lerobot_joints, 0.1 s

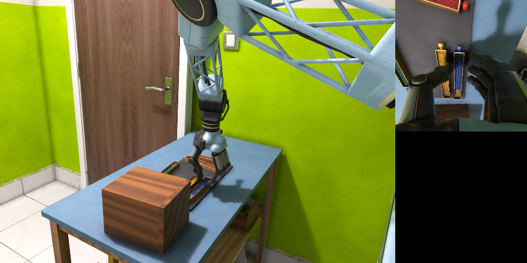R joints -7 64 -46 95 60 48 104, 704 -289 835, 0 0 -100, -99 -16 0, 33, tips 0 -29 176, 30 27 179, 0 27 179, -30 27 178. Torso joints 573. Camera 193 476 1315, 56 -76 -32, -79 -61 5
{"j1.pos": -6.6, "j2.pos": 64.2, "j3.pos": -45.6, "j4.pos": 95.2, "j5.pos": 59.9, "j6.pos": 48.1, "j7.pos": 104.4, "grip.pos": 22, "thumb_x.pos": 0.0, "thumb_y.pos": -29.2, "thumb_z.pos": 175.9, "index_x.pos": 30.3, "index_y.pos": 27.3, "index_z.pos": 178.5, "middle_x.pos": 0.0, "middle_y.pos": 27.4, "middle_z.pos": 178.5, "ring_x.pos": -30.3, "ring_y.pos": 27.4, "ring_z.pos": 177.7, "t1.pos": 573.2}

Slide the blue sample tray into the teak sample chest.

{"j1.pos": -6.2, "j2.pos": 65.0, "j3.pos": -44.9, "j4.pos": 95.0, "j5.pos": 60.6, "j6.pos": 47.4, "j7.pos": 104.4, "grip.pos": 22, "thumb_x.pos": 0.0, "thumb_y.pos": -29.4, "thumb_z.pos": 175.9, "index_x.pos": 30.3, "index_y.pos": 26.7, "index_z.pos": 178.5, "middle_x.pos": 0.0, "middle_y.pos": 26.8, "middle_z.pos": 178.5, "ring_x.pos": -30.3, "ring_y.pos": 27.5, "ring_z.pos": 177.6, "t1.pos": 573.2}
